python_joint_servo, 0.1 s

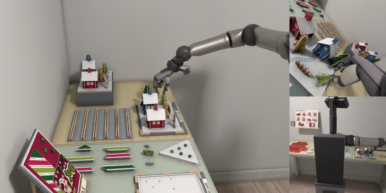R joints 63 88 99 83 -86 -35 -5, 479 -482 75, 0 0 -100, 100 -3 0, 6, tips 13 26 104, 13 52 105, 5 37 63, -8 34 56. Torso joints 785. Base. Camera 721 683 614, -13 -89 -43, -99 14 1
arm.servo_j([1.099, 1.529, 1.732, 1.444, -1.494, -0.614, -0.090])
arm.gripper.move(0.006)
arm.move_thumb(0.013, 0.026, 0.104)
arm.move_index(0.013, 0.052, 0.105)
arm.move_middle(0.005, 0.037, 0.063)
arm.move_ring(-0.008, 0.034, 0.056)
torso.move(0.785)
base.move(0.000, 0.000, 0.000)

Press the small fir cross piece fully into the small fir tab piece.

arm.servo_j([1.098, 1.531, 1.729, 1.450, -1.497, -0.611, -0.087])
arm.move_thumb(0.013, 0.026, 0.105)
arm.move_index(0.013, 0.053, 0.105)
